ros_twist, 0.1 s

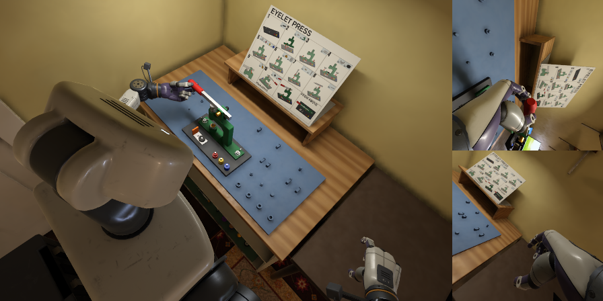R 420 -360 274, 32 12 -94, 88 32 35, 48, tips 16 3 125, 15 90 126, 6 44 74, -10 40 66, -21 39 60. L 510 454 213, 48 -75 45, -70 -1 72, 20, tips 16 -30 124, 24 -64 125, 8 -65 125, -10 -43 56, -22 -42 51. Base. Camera 71 -176 961, 38 35 -86, 74 -67 5

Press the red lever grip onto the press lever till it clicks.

right_twist: {linear: {x: 0.000, y: 0.000, z: 0.000}, angular: {x: 0.00, y: 0.00, z: 0.00}}
right_gripper: {position: 0.048}
right_thumb: {thumb_x: 0.000, thumb_y: 0.000, thumb_z: 0.000}
right_index: {index_x: 0.000, index_y: 0.000, index_z: 0.000}
right_middle: {middle_x: 0.000, middle_y: 0.000, middle_z: 0.000}
right_ring: {ring_x: 0.000, ring_y: 0.000, ring_z: 0.000}
right_little: {little_x: 0.000, little_y: 0.000, little_z: 0.000}
left_twist: {linear: {x: -0.001, y: -0.030, z: 0.000}, angular: {x: 0.00, y: 0.00, z: 0.00}}
left_gripper: {position: 0.005}
left_thumb: {thumb_x: 0.000, thumb_y: 0.000, thumb_z: 0.000}
left_index: {index_x: 0.000, index_y: 0.000, index_z: 0.000}
left_middle: {middle_x: 0.000, middle_y: 0.000, middle_z: 0.000}
left_ring: {ring_x: 0.000, ring_y: 0.000, ring_z: 0.000}
left_little: {little_x: 0.000, little_y: 0.000, little_z: 0.000}
cmd_vel: {linear: {x: 0.000, y: 0.002}, angular: {z: 0.01}}
